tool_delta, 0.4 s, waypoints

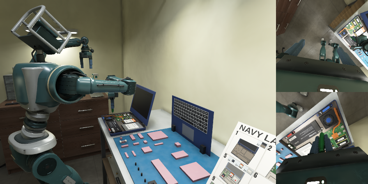R -194 371 1172, 0 100 0, -5 0 100, 17. L -430 84 1362, 0 100 0, 79 0 -62, 110. Base. Camera 490, 0 21 98, 100 1 0

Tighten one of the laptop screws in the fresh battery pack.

R500501500500500386484 L500500501 B500500500
